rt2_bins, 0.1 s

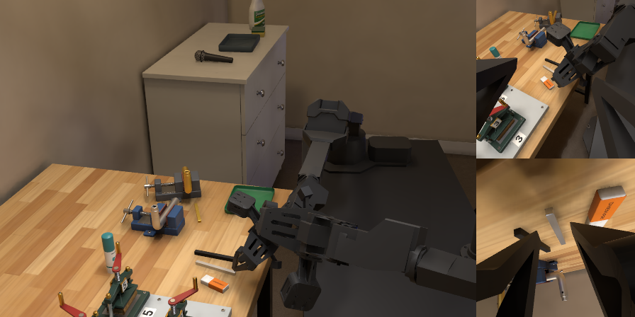R 317 58 39, 61 -22 -76, 35 94 1, 28. L 219 255 277, 41 -83 -38, -89 -26 -39, 66. Camera 202 1048 792, 10 -89 -45, -100 -10 -3

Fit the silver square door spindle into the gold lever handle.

0 133 126 123 128 129 127 147 128 128 128 128 128 128 0
